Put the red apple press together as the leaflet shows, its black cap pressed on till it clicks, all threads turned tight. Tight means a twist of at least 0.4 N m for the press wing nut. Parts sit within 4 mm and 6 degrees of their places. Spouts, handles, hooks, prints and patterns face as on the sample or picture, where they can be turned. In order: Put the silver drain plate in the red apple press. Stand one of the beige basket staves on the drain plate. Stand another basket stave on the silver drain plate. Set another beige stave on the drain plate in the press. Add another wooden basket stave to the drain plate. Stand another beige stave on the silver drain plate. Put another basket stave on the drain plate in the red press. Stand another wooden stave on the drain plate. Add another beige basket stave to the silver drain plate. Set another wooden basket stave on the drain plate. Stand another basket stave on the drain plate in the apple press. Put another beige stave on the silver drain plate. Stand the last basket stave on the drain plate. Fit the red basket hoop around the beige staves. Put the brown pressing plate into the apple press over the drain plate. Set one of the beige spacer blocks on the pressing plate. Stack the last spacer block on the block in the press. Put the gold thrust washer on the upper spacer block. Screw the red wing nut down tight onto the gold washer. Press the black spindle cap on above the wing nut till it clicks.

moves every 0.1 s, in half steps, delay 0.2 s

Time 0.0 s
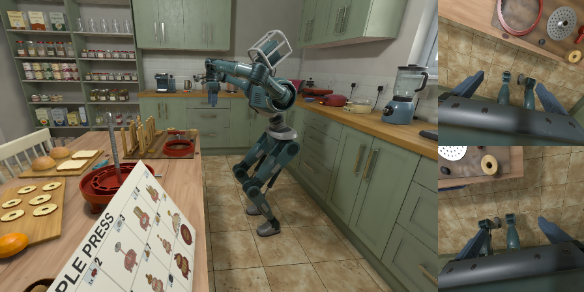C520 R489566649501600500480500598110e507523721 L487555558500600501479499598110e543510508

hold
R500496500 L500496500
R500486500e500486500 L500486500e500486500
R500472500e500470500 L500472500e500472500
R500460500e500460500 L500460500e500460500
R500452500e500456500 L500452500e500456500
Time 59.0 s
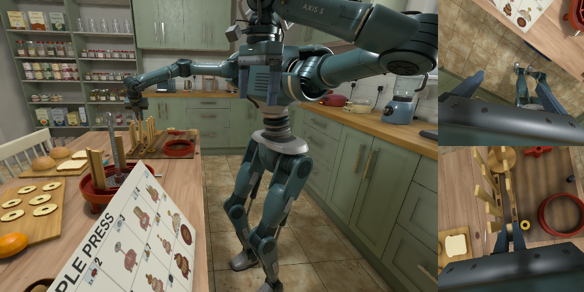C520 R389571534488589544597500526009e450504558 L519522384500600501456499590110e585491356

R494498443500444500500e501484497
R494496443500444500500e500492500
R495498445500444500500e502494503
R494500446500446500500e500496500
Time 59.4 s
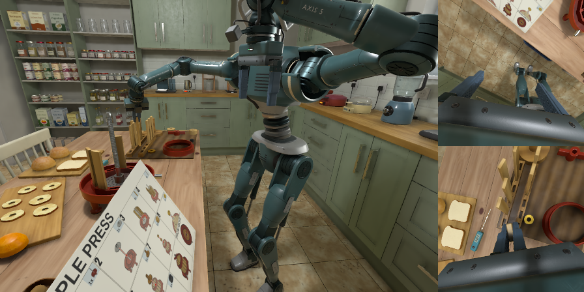C520 R388571523473589537580500559009e450502558 L519522384500600501456499590110e585492356

R496498449500452500500e499500498
R497498455500460500500e500500500
R499500470500472500500e501500502
R499500482499484498500e501500502
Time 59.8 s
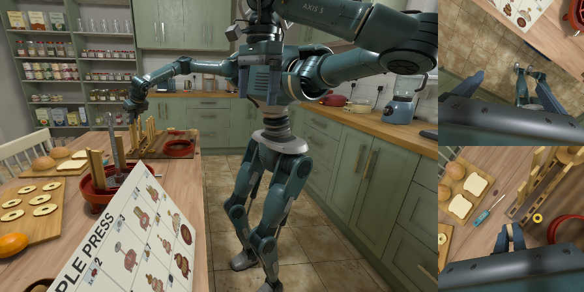C520 R387571513462589525554500584009e450502558 L519522384500600501456499590110e585491356

Re501500502
R499500498500498500500
R500500500
hold
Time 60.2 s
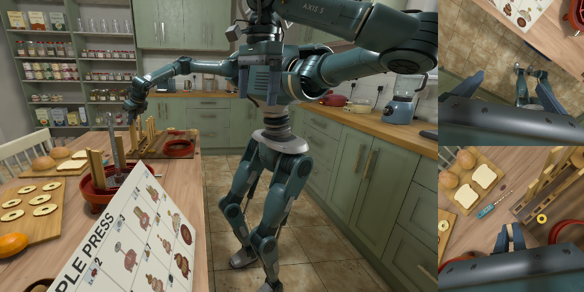C520 R387571510460589522548500588009e450502558 L519522384500600501456499590110e585491356

B500500501
B503499511
B507497528
B512496544
B513495552
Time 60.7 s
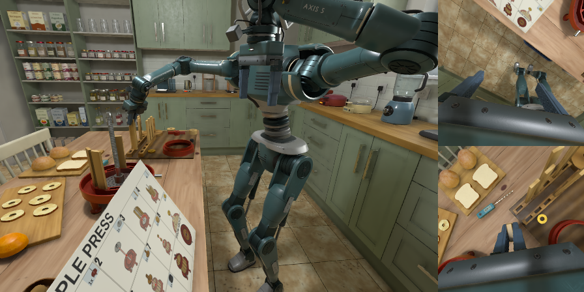C520 R386571507460589521546500589009e446502554 L520522383500600500454499589110e588491357

B512496548
B509497534
B504498515
hold
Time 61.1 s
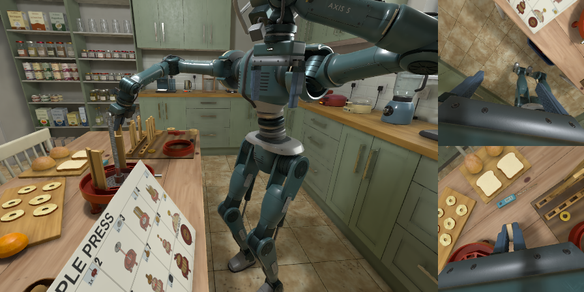C520 R379571481457589515533500595009e433502537 L530522378500600501442499582110e601491361

hold
hold
hold
hold
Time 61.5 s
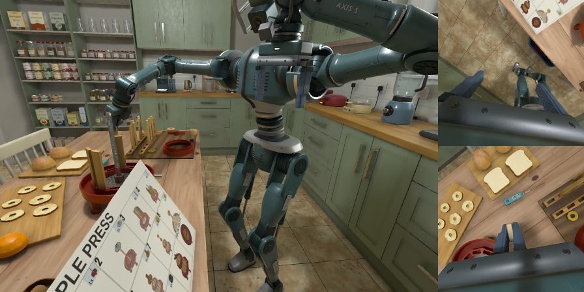C520 R379571479457589514531500595009e433502537 L531522378499600500441499581110e601491361

hold
R502482487500488500500
R503462473500476500500
R506442459500462500500
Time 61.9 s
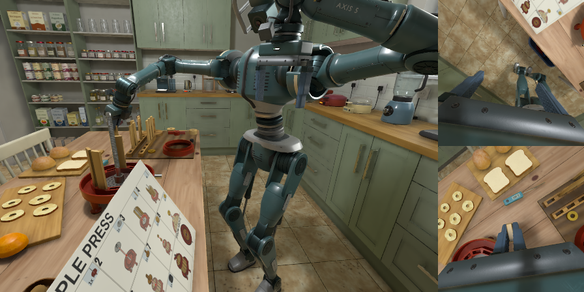C520 R379570479457589514530500595009e433501537 L531522377500600500441499581110e601491361

R507430449500452500500
R506420443500446500500
R508418442500444500500
R510418441501442502500
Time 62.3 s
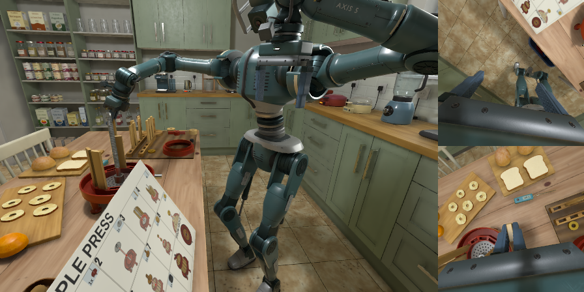C520 R380557469455589500500500600009e433496538 L531522377500600500441499581110e601491361

R511418440501442502500
R511418440500444500500
R510424441500444500500
R511462447500452500500
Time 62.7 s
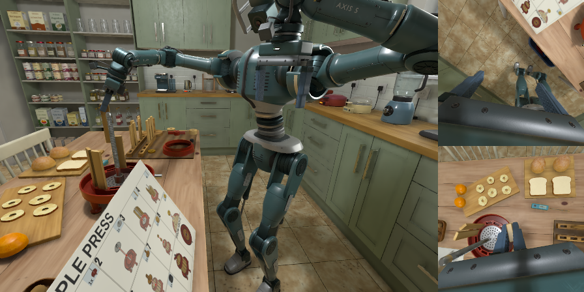C520 R382540456459589481459500591009e434491535 L531522377500600500441499581110e601491361

R513512455500462500500
R514572469500478500500
R515610482e495538499
R516618488e494538494
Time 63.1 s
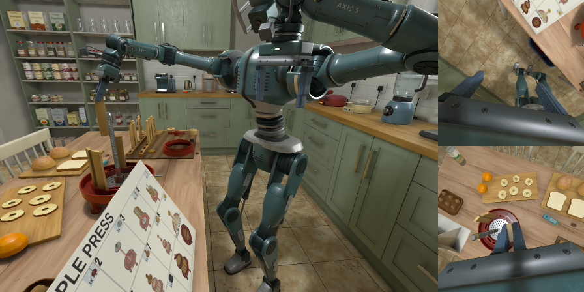C520 R385535445467589469432500573009e433493531 L531522377500600500441499581110e601491361

R513596490
R508566493
R504538495
R501514497
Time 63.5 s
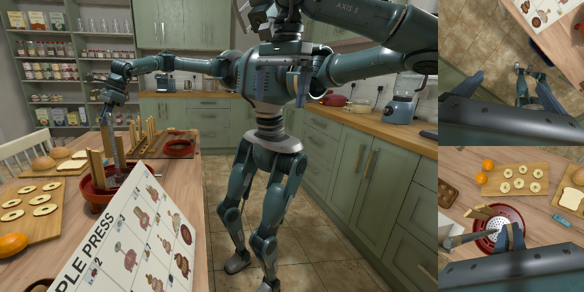C520 R388558443467589469431500573009e432500530 L531522377500600500441499581110e601491361

R500504500
hold
hold
hold
R500502500
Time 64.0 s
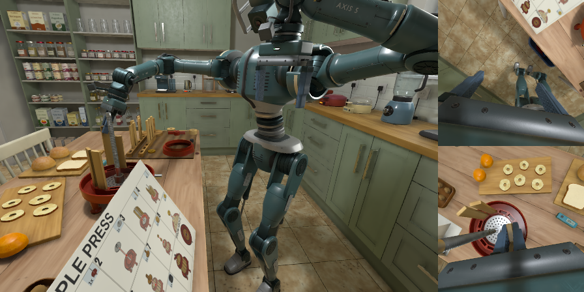C520 R388562442467589469431500573009e432501529 L531522377500600500441499581110e601491361

R499506498
R497510499
R497510499500498500500
R496510498
R496510498
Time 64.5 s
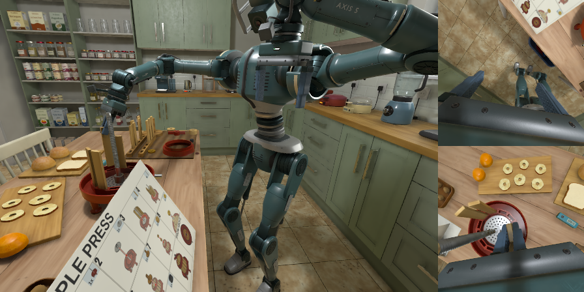C520 R387563442467589469431500572009e432502529 L531522377500600500441499581110e601491361

R499510498
R497510499
R497512499
R498512501
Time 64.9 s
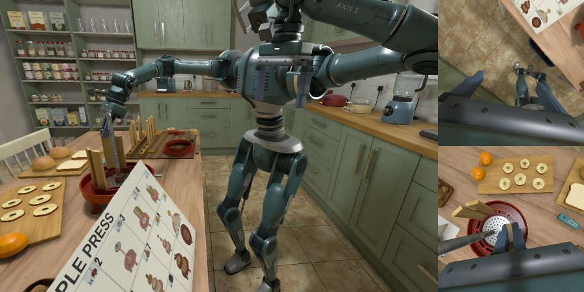C520 R387566442467589469431500572009e432503528 L531522377500600500441499581110e601491361

R500512500
R500510500
R502510499
R500510500
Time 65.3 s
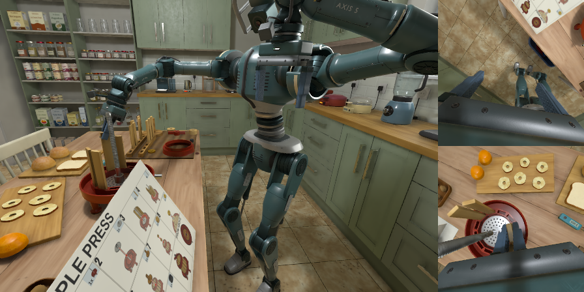C520 R386568442467589469431500572009e432504528 L531522377500600500441499581110e601491361

R500512500
R500512500
R500512500
R500510500
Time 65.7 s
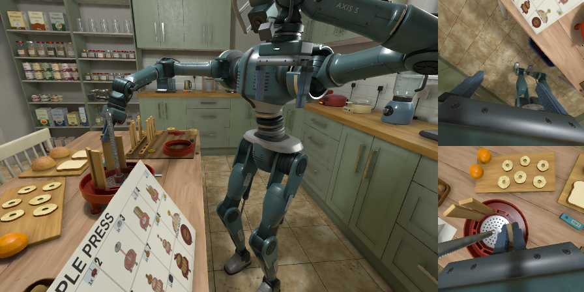C520 R386571442467589469431500572009e432505527 L531522377500600500441499581110e601491361

R500510500
R500510500
R500508500
hold
